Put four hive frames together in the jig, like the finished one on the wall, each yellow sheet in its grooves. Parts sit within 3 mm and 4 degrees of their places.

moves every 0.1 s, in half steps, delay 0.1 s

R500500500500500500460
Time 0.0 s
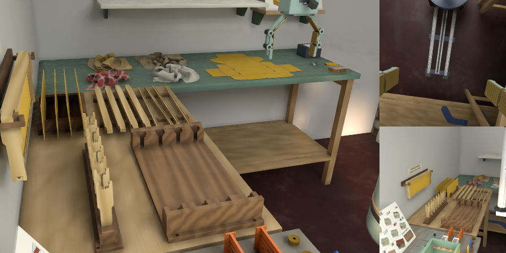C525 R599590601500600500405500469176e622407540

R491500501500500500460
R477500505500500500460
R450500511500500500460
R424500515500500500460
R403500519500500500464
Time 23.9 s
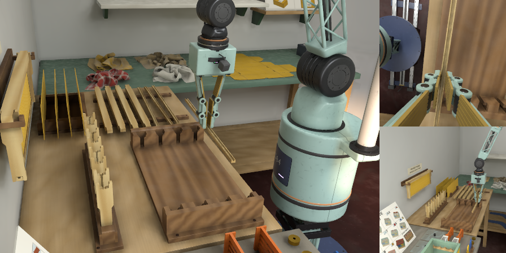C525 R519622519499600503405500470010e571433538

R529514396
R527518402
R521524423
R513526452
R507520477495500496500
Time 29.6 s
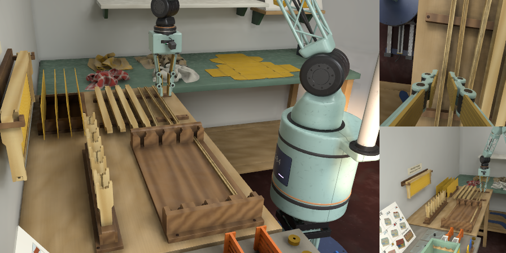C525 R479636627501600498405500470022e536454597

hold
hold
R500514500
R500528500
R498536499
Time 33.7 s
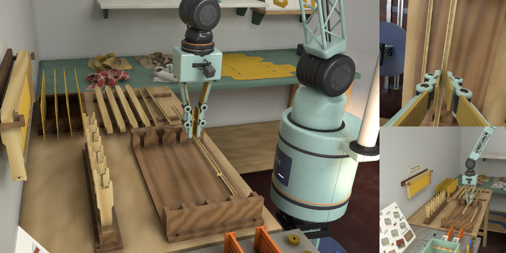C525 R508622501499600503405500470011e564437529

R516532436
R509530465
R502520488
hold
hold
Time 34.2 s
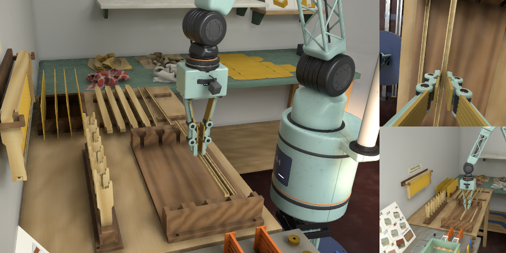C525 R510629489500600500405500469011e559440519

hold
R500512500
R500524500
R500534500
R500536500
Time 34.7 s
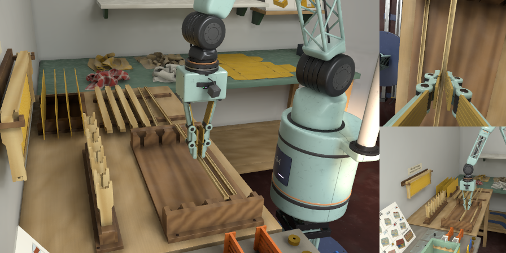C525 R510632489500600500405500470011e557442518

R500542500
R500546500
R500544500
R500536500
R500524500
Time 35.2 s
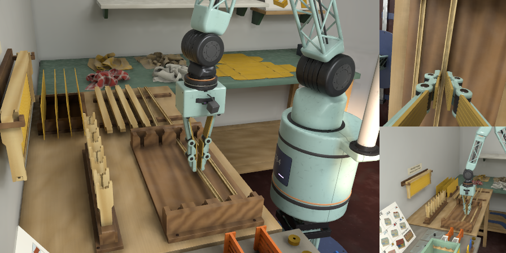C525 R510643490500600500405500470011e547447512

R501514498
R500506500
R500506500
hold
hold
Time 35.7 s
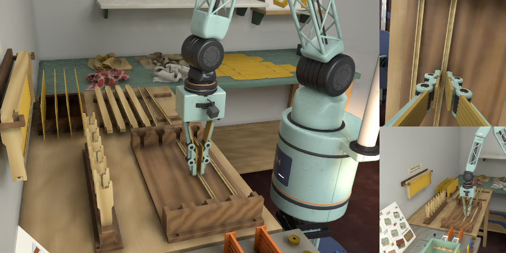C525 R510645490500600500405500469010e544449510

R500504500500500500511
hold
R500502500
R500500500
R499486502
R497470510
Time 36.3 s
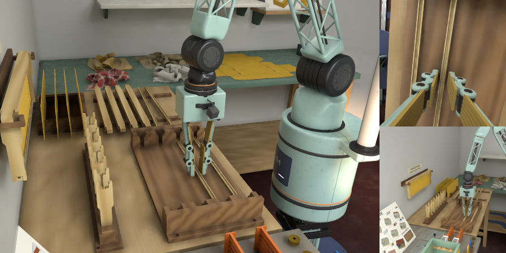C525 R510645490500600500405500469022e544449510

R490450530
R482440555
R474444580
R469458597
R468470607
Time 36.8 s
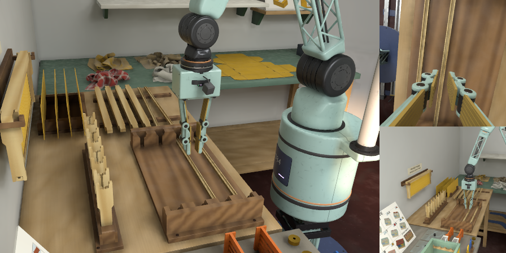C525 R506632503500600499405500469022e553442523

R467476611
R466482613
R464488612
R464492612
R464494612506498502500
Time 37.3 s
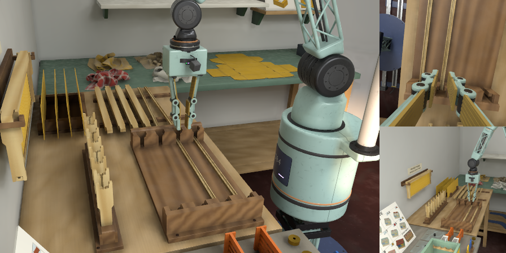C525 R498627531500600497405499469022e554439541

R466496613
R466498613
R465500615
R465500615
R463502614
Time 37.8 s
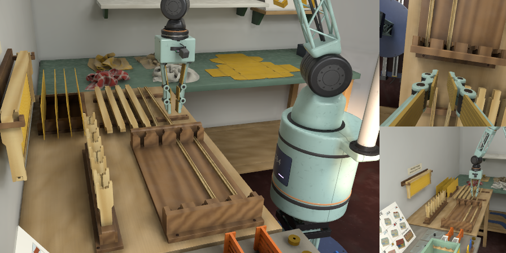C525 R490626560500600497405499469022e551440557

R463504614508500501500
R466506613
R464506612
R464508612
R464512612506498500500
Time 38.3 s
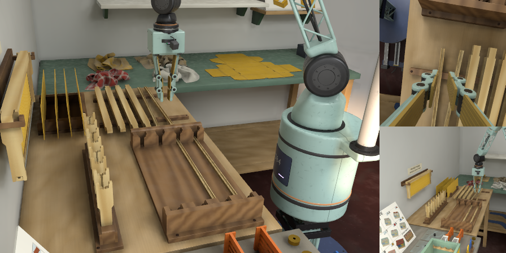C525 R481626590500600498405499468022e545443572

R464516612
R467522611
R467532603
R472540588
R482540557
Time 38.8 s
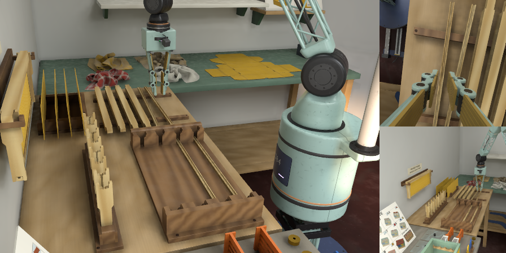C525 R473632617501600498405500468022e537451588

R491534529
R497522510
hold
hold
hold
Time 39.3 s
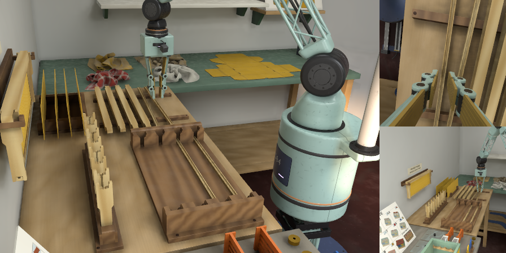C525 R471637623501600500405500468022e531456594

R498514499
R498526499
R498536499
R500532500
R499520502
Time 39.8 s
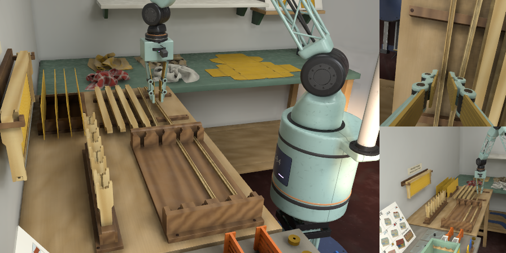C525 R471643623501600500405501468022e528458595

R499508502499500502478
R500502500
R500504500
hold
hold
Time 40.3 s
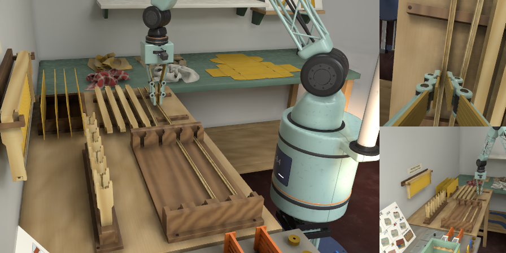C525 R471645623500600500405500468011e527460596

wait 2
R501488498
R502470492
R507444473
R510432451
R516432425
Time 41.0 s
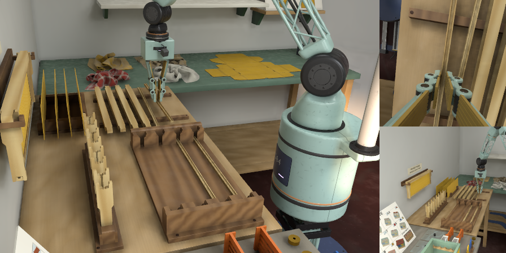C525 R471639621499600500405499468010e531456593

R518446405
R522460393
R523470390497500497500
R521478387
R520482385
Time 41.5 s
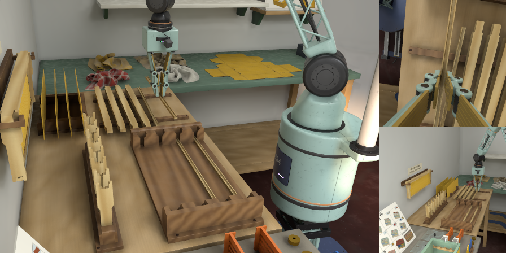C525 R476626597499600502405500468010e543445575

R523488383
R525490384
R523494383
R523496383494502498500
R523500383
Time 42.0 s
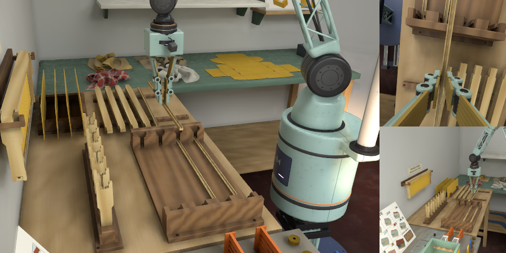C525 R481622567499600502405500468010e549441559

R523500383
R523500383
R525500384
R525502384
R523502383
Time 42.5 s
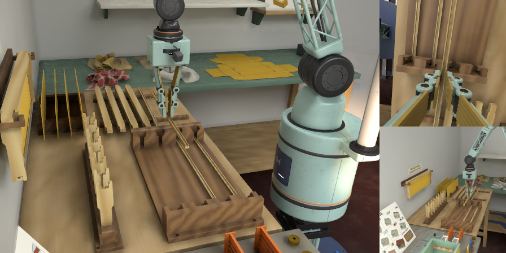C525 R486622537500600503405501469010e552439544

R523506383
R523506383
R523508383
R522510385
R522516392
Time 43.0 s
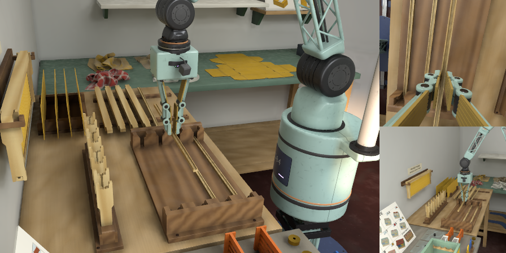C525 R492623507500600503405500469010e554441529

R519522401
R514524431
R506524460
R503516484494502500500
hold
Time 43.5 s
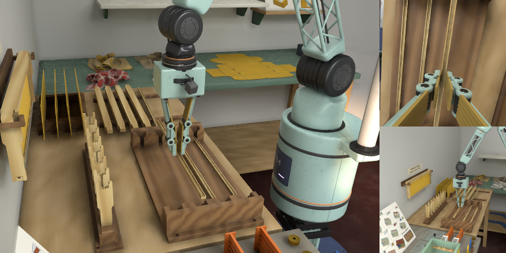C525 R496628486500600502405501469010e551444516

hold
hold
R500512500
R500524500
R498534499
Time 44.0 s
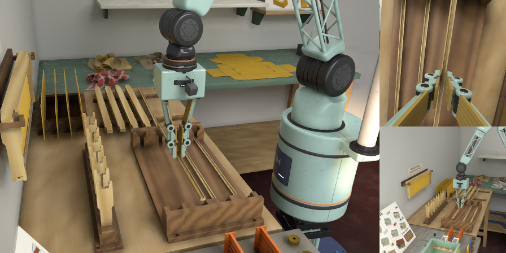C525 R496629485500600500405500470010e550445516

R500536500
R500540500
R500544500
R500544500
R500538500
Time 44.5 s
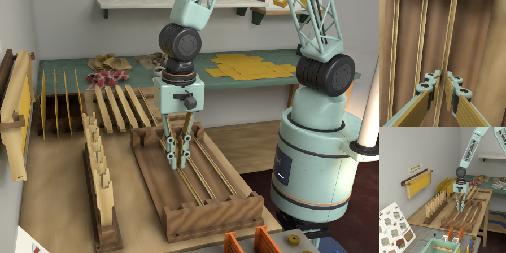C525 R496639485500600500405500470010e543450512

R500524500
R500512500
R500506500
R500506500
R500506500498500499500
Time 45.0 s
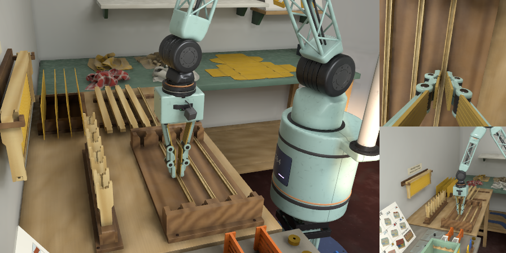C525 R496645485500600500405500469010e538453509

hold
hold
R500504500501500498511
hold
R500504500500500500500
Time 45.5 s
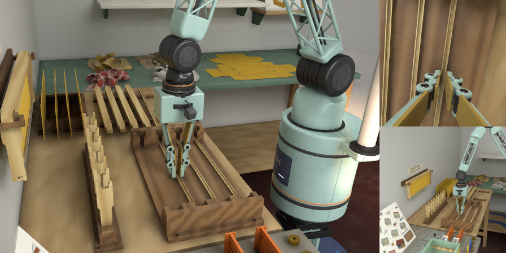C525 R496645485500600500405500469010e538453510

R500500500
R499484502
R498470508
R493452529
R484442556
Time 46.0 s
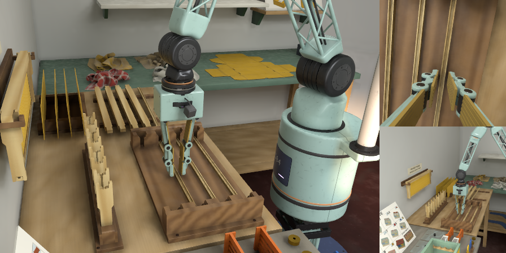C525 R495642486500600500405500469022e540451511

R478446581
R473460596
R470472606
R469480610
R468486612
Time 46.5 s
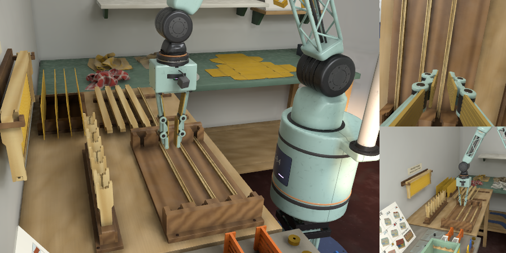C525 R490630506500600498405499469022e546444528

R470490612504502499500
R470494612
R468498612506502502500
R468500612
R468500612
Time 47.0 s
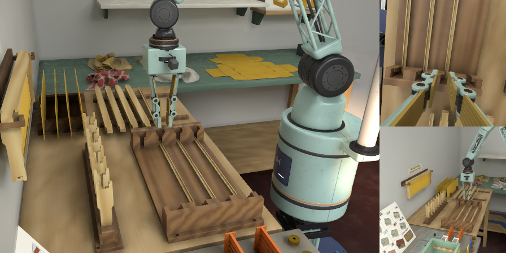C525 R483628535500600497405500470022e545443545

R468502614506502500500
R470504612
R470506612
R468504612
R468506612506502502500
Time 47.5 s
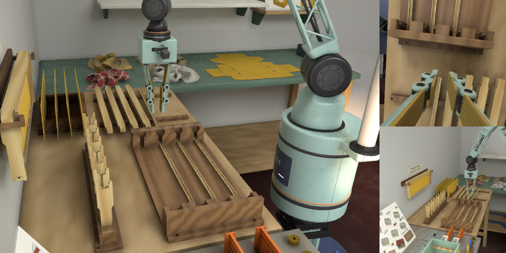C525 R475628564500600497404500471022e540445560

R468508614
R468510614
R468510612
R468514612506502500500
R469518610
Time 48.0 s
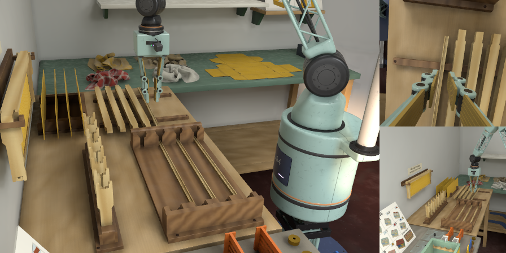C525 R468629593500600498404500472022e535450576

R471524602
R475528591
R482530563
R489530534
R496518511
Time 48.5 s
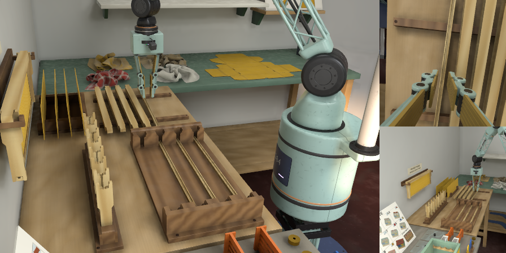C525 R462635617501600498404500473022e528457591

R497508503
hold
hold
R500514500
R500528500
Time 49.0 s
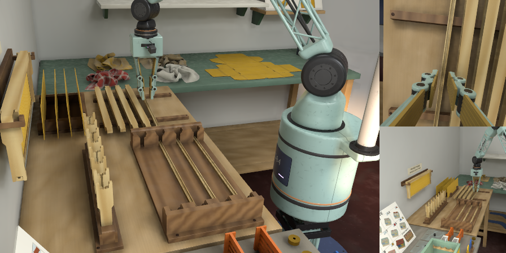C525 R461637619500600500404500473022e526459591

R498536499
R500532500
R500520500
R500510500499500502478
R500502500
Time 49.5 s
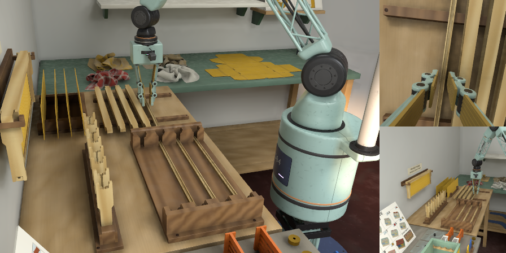C525 R461645619500600500404500473022e522462593

R500502500
hold
R500502500
hold
hold
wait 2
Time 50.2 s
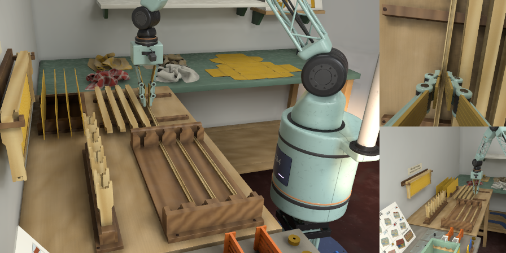C525 R461645619500600500404500473010e522462593

R500488500
R500468500
R502440492
R502422482
R507424458
R509442433
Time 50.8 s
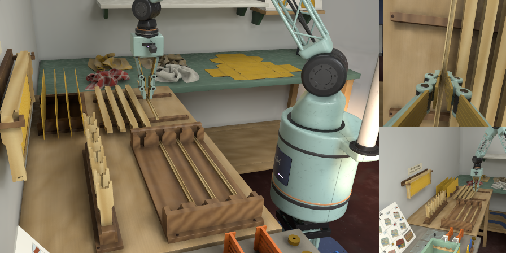C525 R461634617499600500404499473010e529456589

R513466408
R518484392499498497500
R520494387
R520498387
R518496384
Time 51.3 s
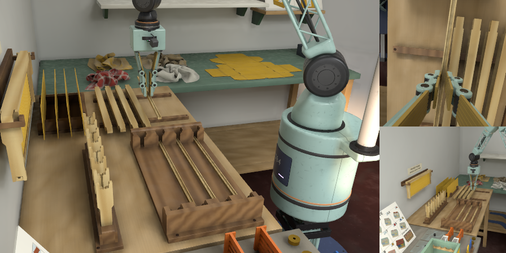C525 R465625594499600502404500472010e536448574

R518498384
R520496385494498498500
R520496387
R518496386
R518498386
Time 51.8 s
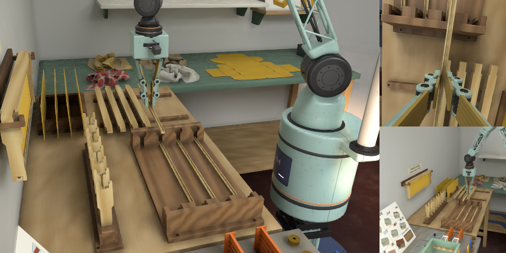C525 R469624564500600502404500471010e540445558

R518498384
R518496384496498499500
R518496384
R520496387
R518496386
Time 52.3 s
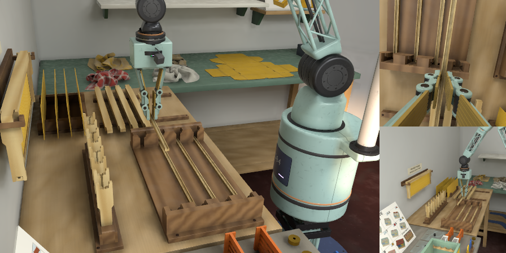C525 R473623534500600503404501471010e543444542

R518496384
R518498384494498498500
R518498384
R518498386
R519500388
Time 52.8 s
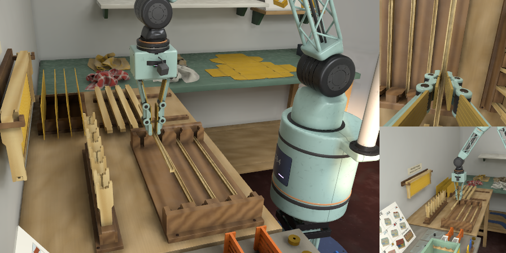C525 R477622505500600503405501470010e546444527

R516512398
R513526414
R507534446494498500500
R504532474
R500520494
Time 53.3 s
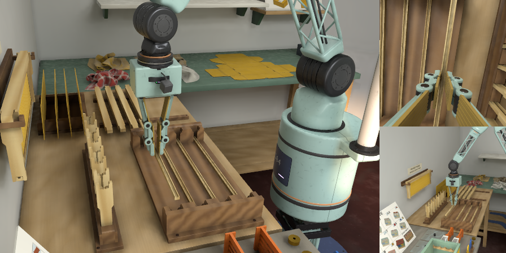C525 R481626481500600502405501470010e544448514

hold
R499500502
hold
R500502500
R500512500
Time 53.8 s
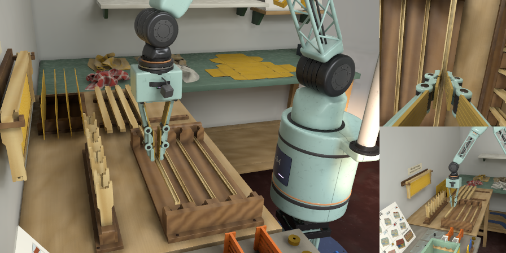C525 R481629480500600500405500469010e543449514

R500524500
R500532500
R502534501
R500542500
R500546500
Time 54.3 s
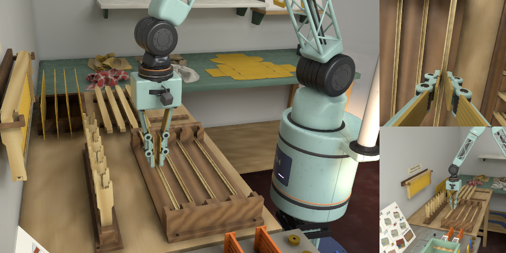C525 R481635480500600500405500469010e539452512

R500544500
R500536500502500501500
R500522500
R500512500
R500506500
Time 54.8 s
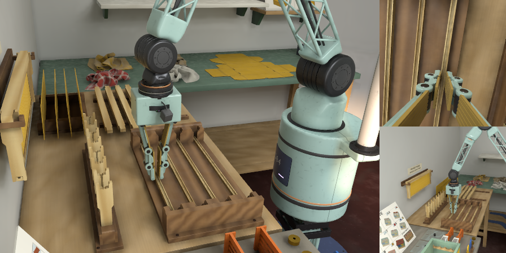C525 R481645480500600501405500470010e532457508

R500506500
hold
hold
R500504500500500500511
R500502500
